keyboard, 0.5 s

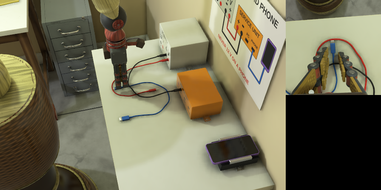R -111 882 868, 0 100 0, -20 0 98, 21. Camera 921, -3 74 67, 100 3 0

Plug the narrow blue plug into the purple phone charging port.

> f17
